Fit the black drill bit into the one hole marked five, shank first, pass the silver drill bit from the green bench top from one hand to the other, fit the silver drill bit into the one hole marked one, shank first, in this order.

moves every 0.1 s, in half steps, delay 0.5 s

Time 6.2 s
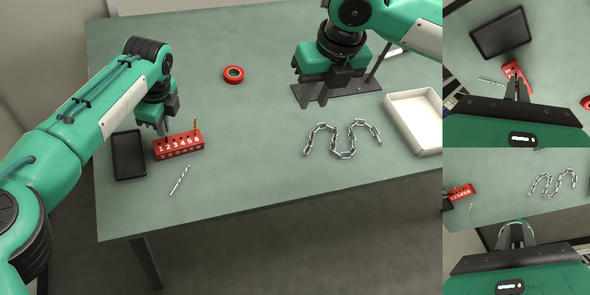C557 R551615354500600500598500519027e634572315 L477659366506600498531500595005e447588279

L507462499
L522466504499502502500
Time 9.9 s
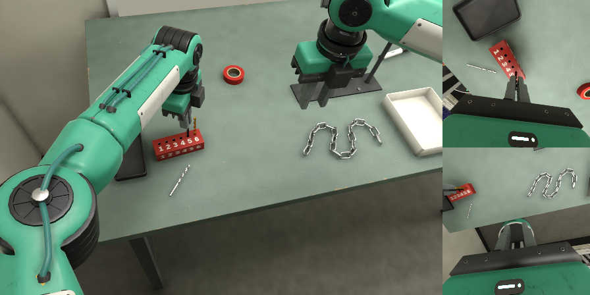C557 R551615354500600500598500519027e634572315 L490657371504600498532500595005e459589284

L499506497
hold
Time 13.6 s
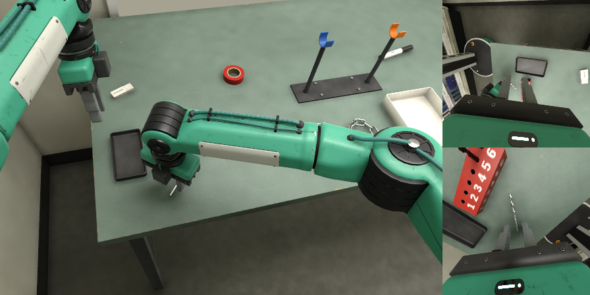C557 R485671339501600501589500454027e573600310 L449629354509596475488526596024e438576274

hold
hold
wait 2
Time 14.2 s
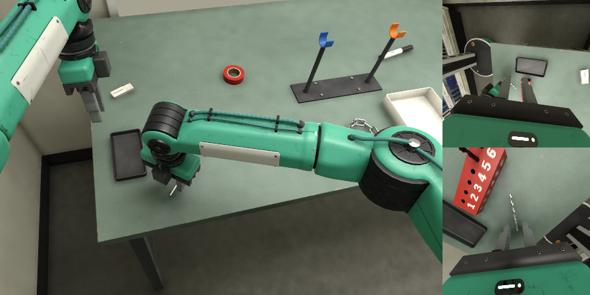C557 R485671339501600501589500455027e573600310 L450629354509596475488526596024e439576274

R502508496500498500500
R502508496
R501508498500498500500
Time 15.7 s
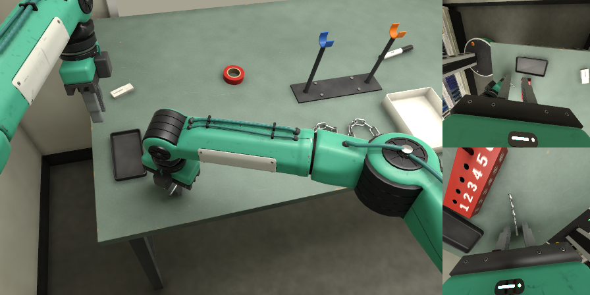C557 R485676339501600501590500457027e572603309 L450629354509596475488526596024e439576274

hold
hold
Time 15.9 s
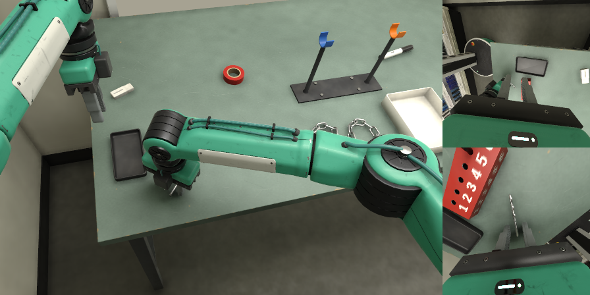C557 R485677339501600501590500457026e572603309 L450629354509596475488526596024e439576274

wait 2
R504498497500500500474
hold
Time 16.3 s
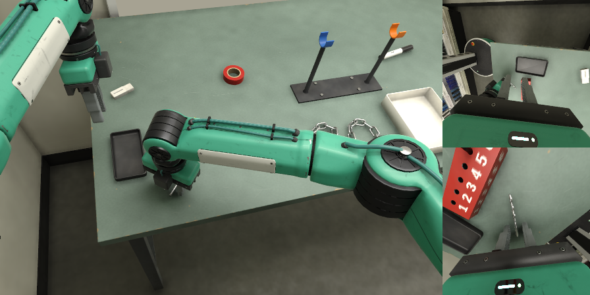C557 R485677339501600501590500457026e572603309 L450629354509596475488526596024e439576274

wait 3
R501484498503500499500 L506496496
R502458501504500500500 L513494497
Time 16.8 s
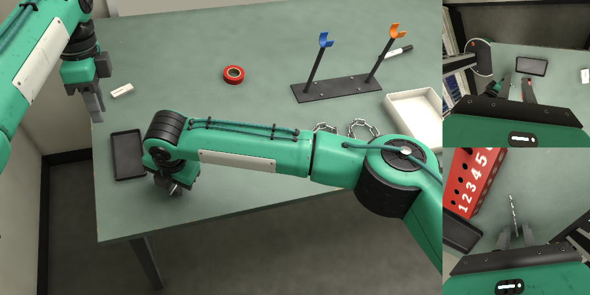C557 R485676339501600501590500457006e572603309 L450629354509596475488526596024e439576274

R502438505513496500500 L521490499
R503428508526490497500 L527486500
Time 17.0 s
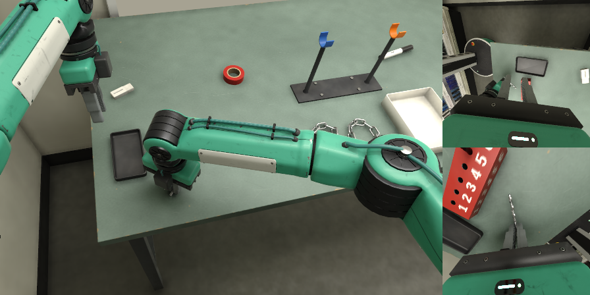C557 R485676339501600501590500457005e572603309 L450629354509596475488526596024e439576274

R501434512532488494500 L530484502
R500446513534488495500e492452503 L530486502
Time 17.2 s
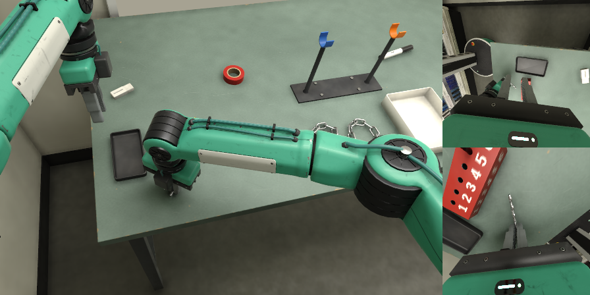C557 R485676339501600502590500457005e572603309 L450629354509596475488526596024e439576274

R499460515535488493500 L529488501
R499466515535490493500 L529488501
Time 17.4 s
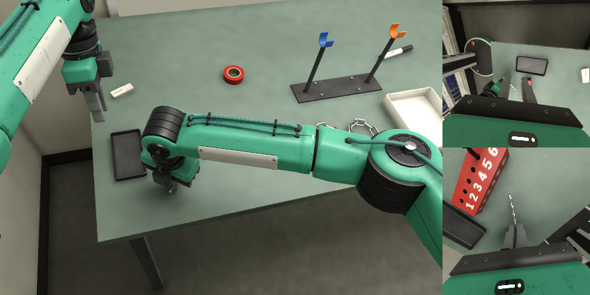C557 R485669340501600506591502458005e573599311 L452629354509596475488526596024e439576274

R500470513535490493500 L530486499
R501472512533488492500 L531486500
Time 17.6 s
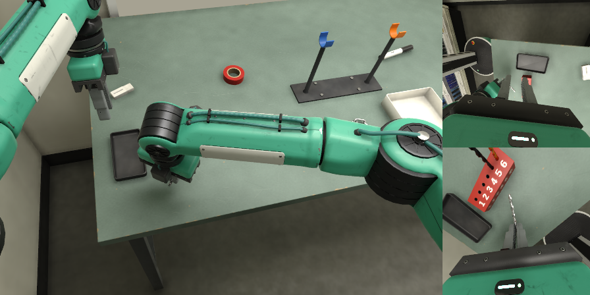C557 R485662341502598518593505463005e574594311 L455627355509596475488526596024e441575275

R501474512534490490500 L531486500
R501478512534490490500 L530488502
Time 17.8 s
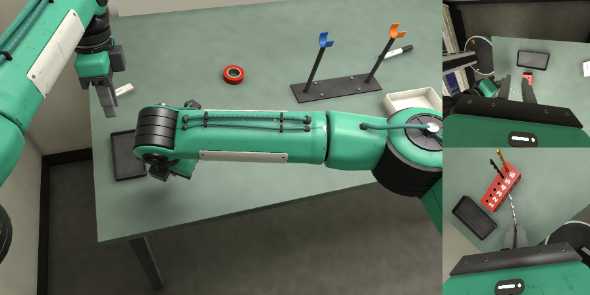C557 R485658343503595531594507468005e573588311 L457626355509596475488526596024e442575276

R498478513535490488500e475474487 L529488501
R498480513535492488500 L531488500
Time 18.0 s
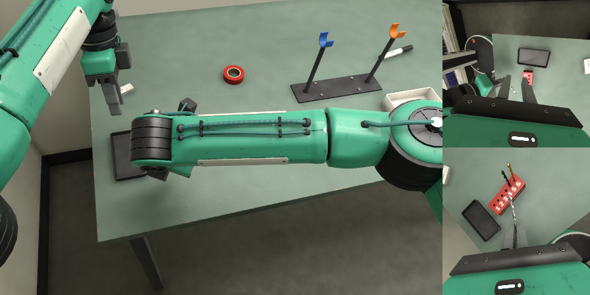C557 R484655344504592540595508471005e573587311 L460625356509596475488526596024e443575276

R499478511535492488500 L531488500503500499500
R502480510533492487500 L530490499
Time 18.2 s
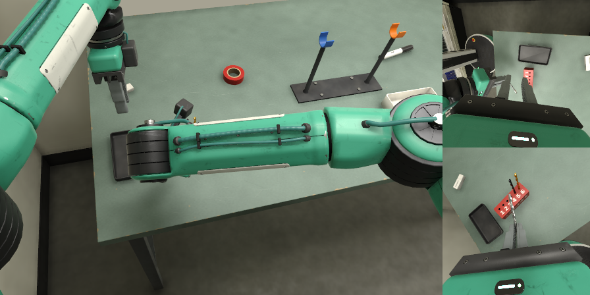C557 R484653346505586551597509476005e572584311 L463624356509596475488526596024e444574277

R499480511535492488500 L531488500
R499482511535492488500 L531490500e530492513
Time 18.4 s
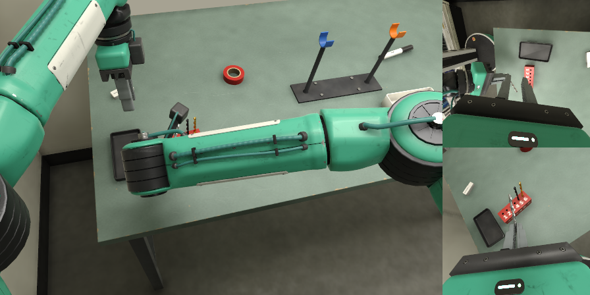C557 R484650348506576565598507482005e569580309 L466623357509596475488526596024e447573278

R500482509534494486500e478518491 L531490500e530494513
R500482509534496486500e483534494 L531492500
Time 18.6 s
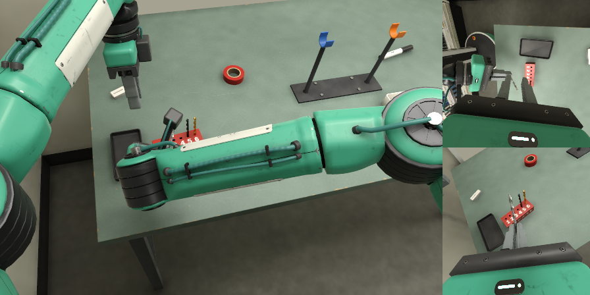C557 R483648349507567574599505486005e566577308 L469621357509597476488525596024e448573278

R499486506531496487500e488542496 L530496499
R499488506526496488500e490538497 L524500496
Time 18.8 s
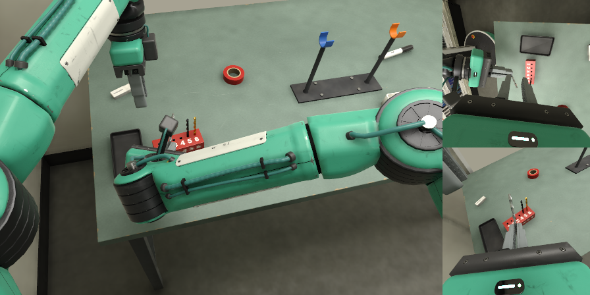C557 R483646350507556582599503489005e564576306 L472621357509597476488525596024e449572279

R501490503520498492500e498532499 L518502496
R502492501514498494500e497526501 L512504495
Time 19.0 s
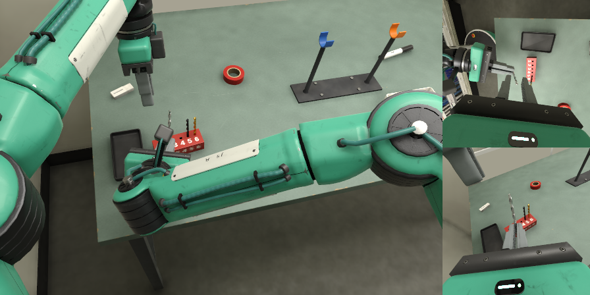C557 R483645351507548588600500492005e562576306 L475620358509597476488525596024e450572279

R502494501509498496500 L506504496
R503496499504500500500
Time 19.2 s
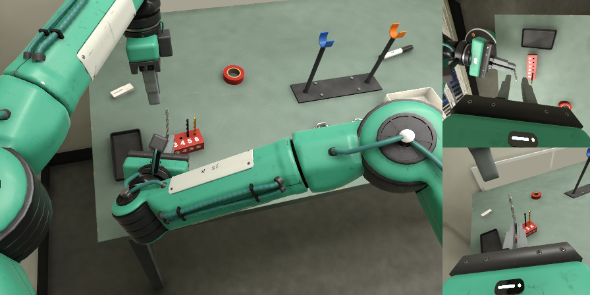C557 R482643352509534594600495493005e560581305 L478619358509597476488525596024e453571280

hold
hold
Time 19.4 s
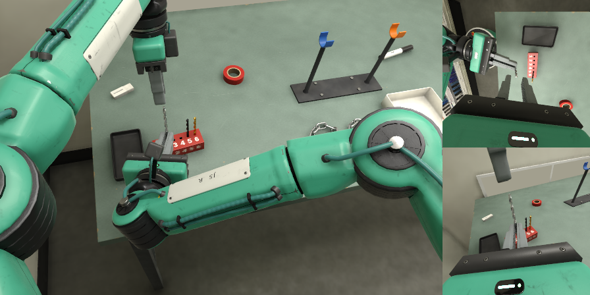C557 R482642353509528596599492493005e560583305 L480620358509597476488525596024e453571280

R503496499 L503498495
L502506492
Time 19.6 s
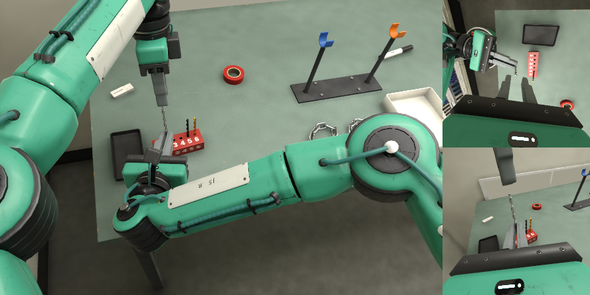C557 R482641353508523597599490494005e560585305 L481620358509597476488525596024e453571280

L501516489
L503526486
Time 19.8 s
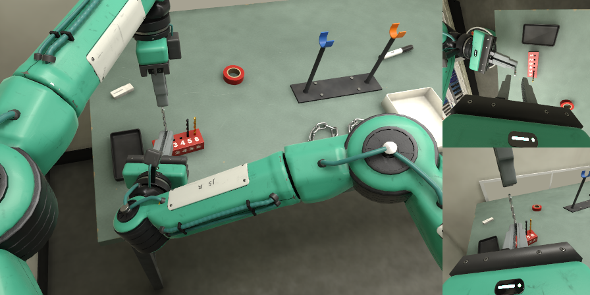C557 R482642353509522597599491493005e560586305 L481621358509597476488525596024e453572280

L504532484
L503532486
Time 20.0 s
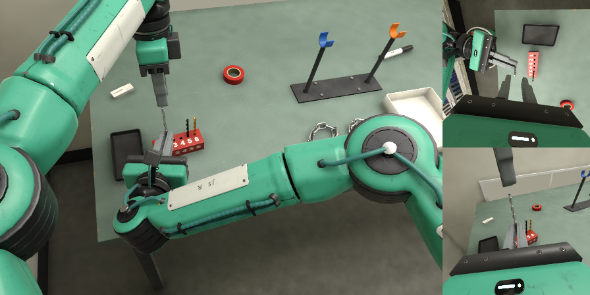C557 R482642353509522597599491493005e560586305 L481621358509597476488525596024e453572280

L504528488
L504518493
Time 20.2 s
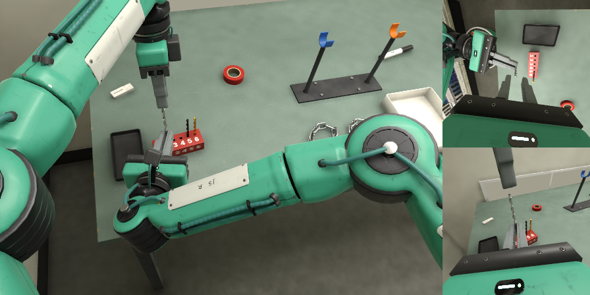C557 R482642353509522597599491493005e560586305 L480622357509597476488525596024e452572280

L503510495
L503504495
